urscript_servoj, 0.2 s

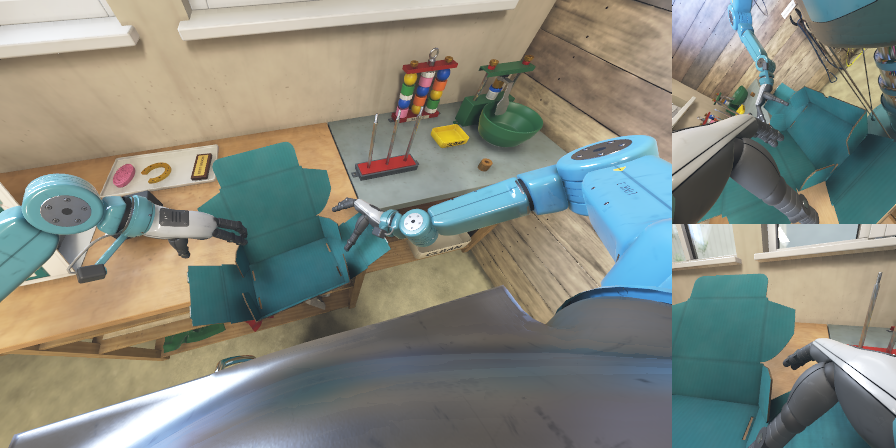R joints 70 51 -120 109 144 31 -15, 430 -124 69, 11 69 -72, 99 -5 10, 96, tips 15 -22 119, 21 102 125, 4 110 125. L joints 45 54 -48 118 84 -68 -40, 385 172 178, 10 1 -99, -5 100 1, 96, tips 15 12 123, 21 -106 124, 4 -106 125. Torso joints 415. Base. Head -15 57. Camera 104 -19 608, 52 -14 -84, -27 -96 0
servoj([1.2162, 0.8965, -2.0859, 1.9009, 2.5062, 0.5460, -0.2644]) # right
rq_move(0) # right
set_thumb([0.015, -0.022, 0.119]) # right
set_index([0.021, 0.102, 0.125]) # right
set_middle([0.004, 0.110, 0.125]) # right
servoj([0.7783, 0.9508, -0.8464, 2.0600, 1.4662, -1.1910, -0.6931]) # left
rq_move(0) # left
set_thumb([0.015, 0.012, 0.123]) # left
set_index([0.021, -0.106, 0.124]) # left
set_middle([0.004, -0.106, 0.125]) # left
set_torso([0.415])
set_base([0.000, 0.000, 0.0000])
set_head([-0.2695, 0.9983])

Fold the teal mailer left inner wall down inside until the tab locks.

servoj([1.2164, 0.8953, -2.0863, 1.9001, 2.5079, 0.5481, -0.2656]) # right
set_thumb([0.015, -0.023, 0.119]) # right
set_index([0.021, 0.102, 0.126]) # right
servoj([0.7834, 0.9293, -0.8542, 2.0600, 1.4481, -1.1917, -0.6745]) # left
set_index([0.021, -0.106, 0.125]) # left
set_middle([0.004, -0.107, 0.125]) # left
